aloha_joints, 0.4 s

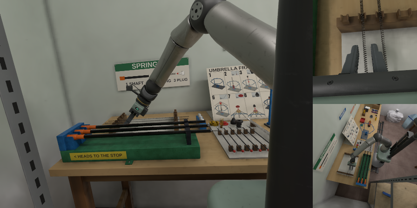R joints -36 44 5 87 55 35 84, 485 523 42, -2 66 -75, 100 3 0, 21. Torso joints 378. Camera -229 264 289, 96 15 -22, 13 -99 -9
[-0.636, 0.765, 0.091, 1.523, 0.965, 0.603, 1.471, 0.19, 0.378]

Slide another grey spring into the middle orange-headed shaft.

[-0.640, 0.764, 0.085, 1.522, 0.959, 0.605, 1.479, 0.00, 0.378]
